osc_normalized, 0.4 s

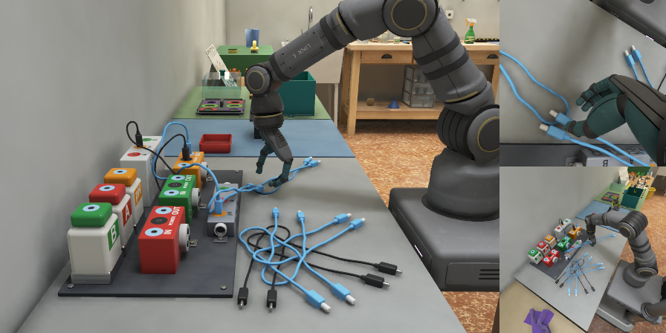R 442 -124 48, 40 -25 -88, -74 48 -48, 28, tips 13 19 105, 18 60 105, 3 60 105. Base. Camera 476 863 415, 0 -94 -33, -100 0 0

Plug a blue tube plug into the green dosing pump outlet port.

[0.077, 0.004, -0.109, 0.000, 0.000, 0.000, 0.29, 0.000, 0.000, 0.000, 0.000, 0.000, 0.000, 0.000, 0.000, 0.000, 0.000, 0.000, 0.000]
